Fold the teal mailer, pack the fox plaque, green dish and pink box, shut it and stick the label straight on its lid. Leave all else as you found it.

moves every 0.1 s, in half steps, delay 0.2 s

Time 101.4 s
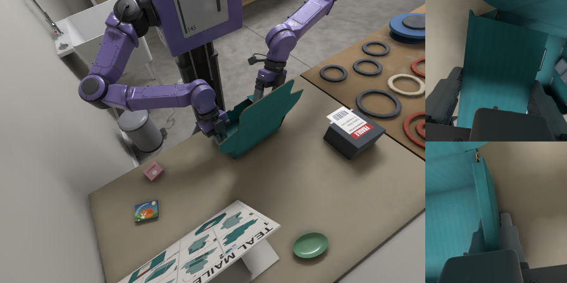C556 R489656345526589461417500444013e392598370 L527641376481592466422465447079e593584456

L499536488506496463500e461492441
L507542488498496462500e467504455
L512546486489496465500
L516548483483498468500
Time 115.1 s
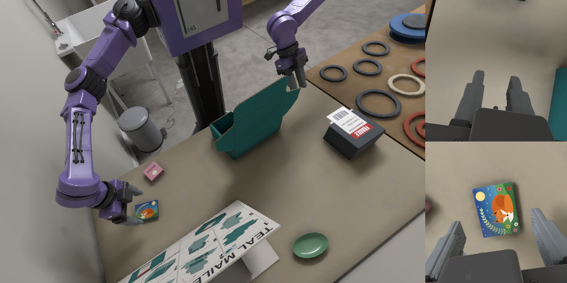C556 R420648290519598504520500402082e389587369 L560635386532587462417506445030e598571468

R500502500500500500500 L500500500
hold
hold
L502498501
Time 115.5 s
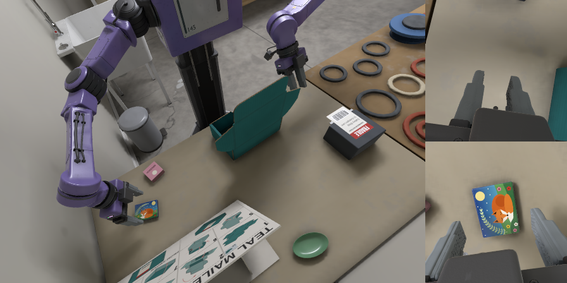C556 R420648290518598504520500402082e389588369 L560635386532587462417506445030e598571468

hold
hold
hold
R512520502
R524540502
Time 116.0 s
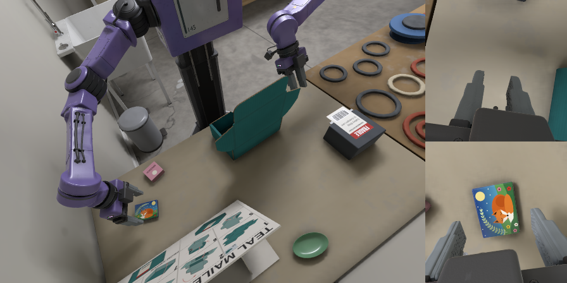C556 R420648290518598504520500402082e389588369 L560635386532587462417506445030e599571468

R521552502
R512548499500502500487
R504532500
R500518500
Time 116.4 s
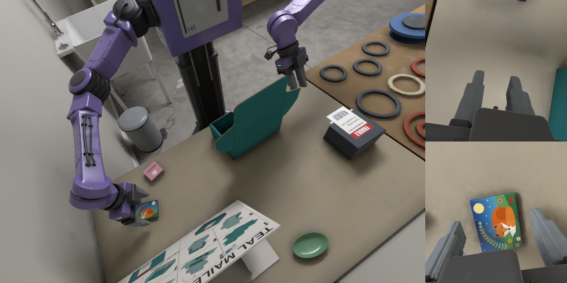C556 R424656290518598504519500402072e392590368 L561635386532587462417506445030e599571468

hold
hold
L500500500
R500500500500500500485
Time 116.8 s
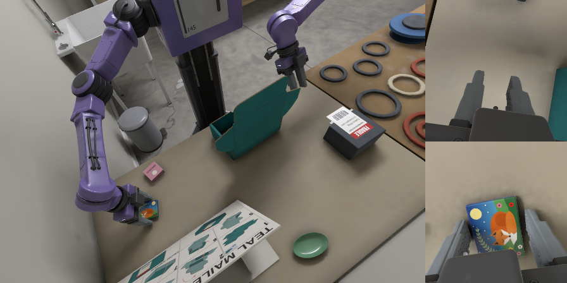C556 R423658290518598504519500402069e392591368 L560635387532587462417506445030e599571468

hold
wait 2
R499496502
R499490502
R502476501
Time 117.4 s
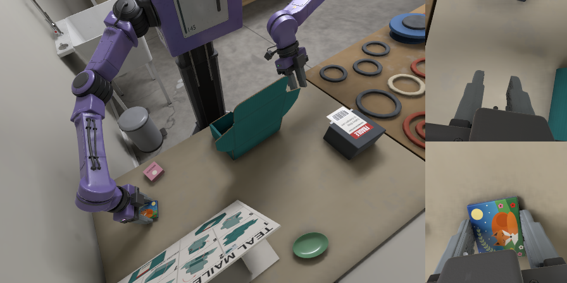C556 R423658290518598504519500402058e392591368 L560635386532587462417506445030e599571468

R502462501
R500462500
R500474500
R500488500
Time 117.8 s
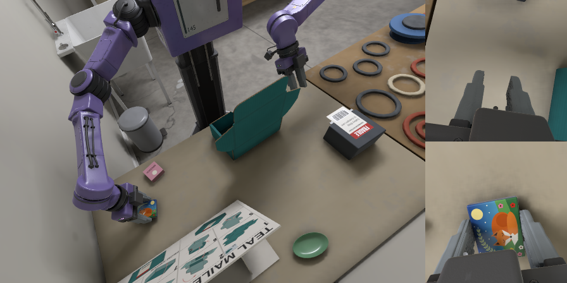C556 R424654290518598504519500402058e391589369 L560635386532587462417506445030e599571468

hold
hold
R500480500500500500504e496500503
R502460505e488496505
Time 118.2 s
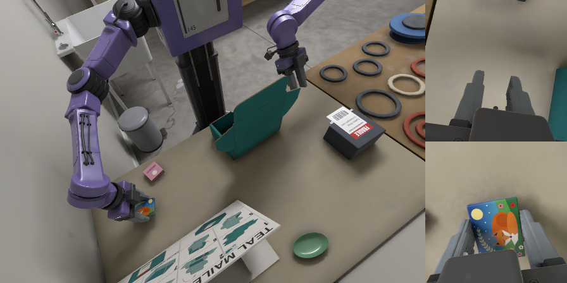C556 R423652290518598504519500402058e391588368 L560635386532587462417506445030e599571468

R510444524500508500500
R521438550500520500500
R533432574500530500500
R541426592501536498500
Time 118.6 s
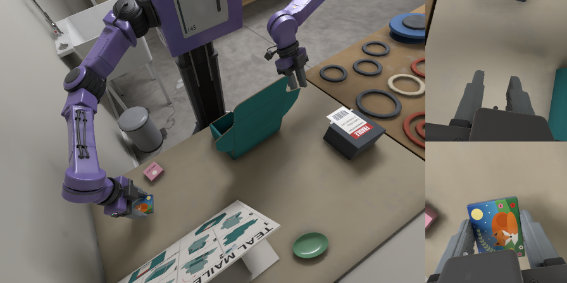C556 R425644294518598502514500401058e385586371 L560635386532587462417506445030e599571468

R549424603501538498500
R553428608503540499500
R563442611503540499500
R570454610503540499500
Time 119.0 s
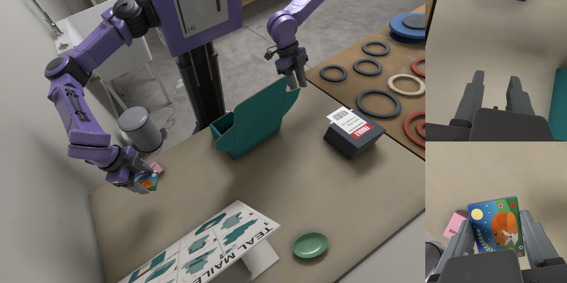C556 R433631311519598497491499400058e372580379 L560635386532587462417506445030e599571468

R581472607503540499500e487492511
R589484605503540499500e505500496
R600494597501540498500e521510482
R608500587501540498500
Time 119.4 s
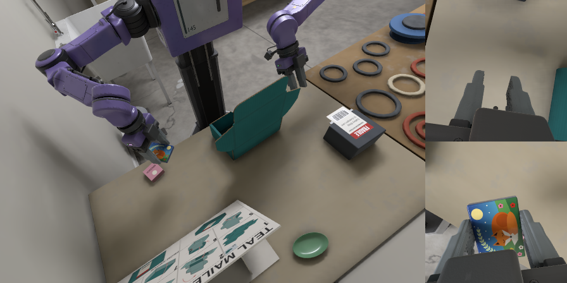C556 R446624330517598493466499406058e368578382 L560635387532587462417506445030e599571468

R615504578501540498500
R620508569501540498500
R624514557501542498500e593514441
R626522549500542500500e611516441
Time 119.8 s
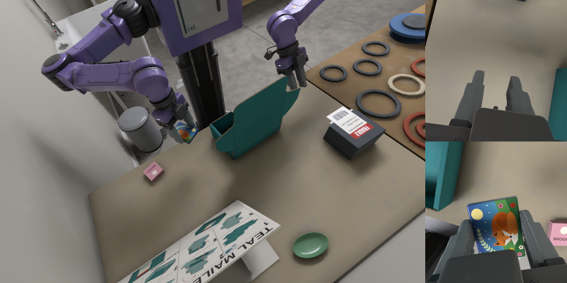C556 R466625344516598489444500417058e378579374 L560635387532587462417506445030e598571468

R628530541500540500500e621516447
R624534535500540500500e623512457
R614536529499536497500e614512470
R596532524499530497500e596510481
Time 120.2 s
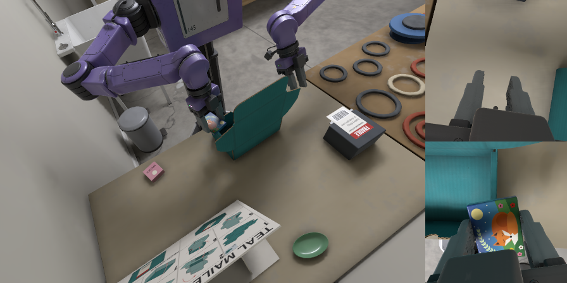C556 R489630352512598486425499434058e399582364 L560635386532587462417506445030e599571468

R560520514499520497500
hold
R504502500
hold
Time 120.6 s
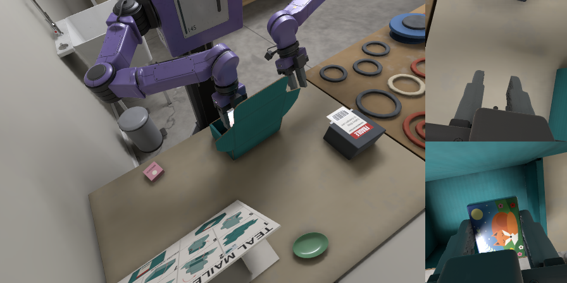C556 R502634355510598484416500445058e412583362 L561635387532587462417506445030e599571468

hold
R500528500
R500556500
R500576500e501540507
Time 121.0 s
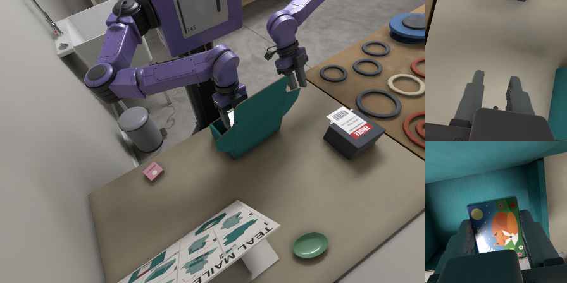C556 R501635355511598484416500445058e412583362 L560635386532587462417506445030e599571468

R498580499e500544509
R498576499500500500500e502544510
R499568502
R499552502
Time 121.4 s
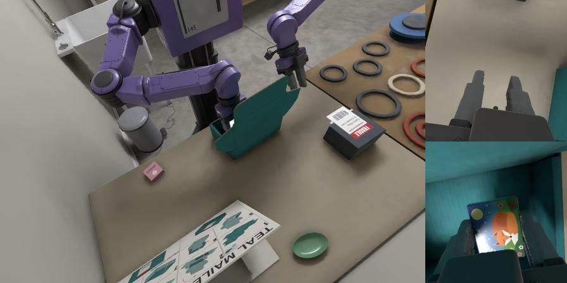C556 R501649355510598484416500445058e412591364 L560635386532587462417506445030e599571468

R499538502500500500511
hold
R500508500
hold
